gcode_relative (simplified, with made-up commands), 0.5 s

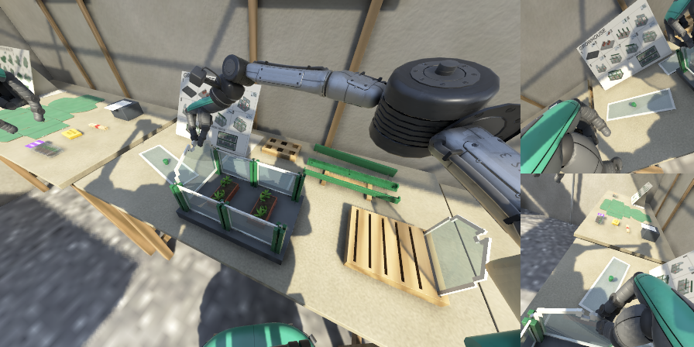R 582 125 212, -26 23 -94, 63 78 2, 0, tips 15 38 125, 24 50 125, 6 53 125, -10 43 56, -22 42 51. L 520 441 318, 0 0 -100, -94 34 0, 19, tips 15 -23 124, 15 -70 125, 7 -44 74, -10 -40 66, -21 -39 59. Base. Head -6 37. Camera 143 -8 495, 71 -8 -70, -10 -100 1

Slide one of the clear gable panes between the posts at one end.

T1 G91 G1 X-0.1 Y0.7 Z-18.6
T1 M100 (thumb) 0.4 1.1 0.0
T2 G91 G1 X0.0 Y0.0 Z0.0 A0.0 B0.0 C0.0 S18.8
